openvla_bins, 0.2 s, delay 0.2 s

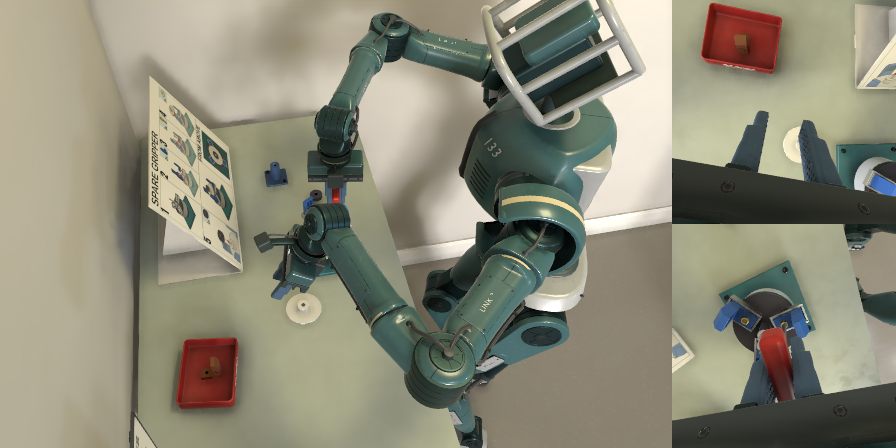R 0 -56 1295, 1 63 77, 100 -1 0, 15. L -107 114 1140, -45 56 70, 2 -77 63, 32. Base. Camera 2006, -1 -64 -77

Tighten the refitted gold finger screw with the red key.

128 126 125 128 100 93 0 128 128 128 128 128 128 73 128 128 128
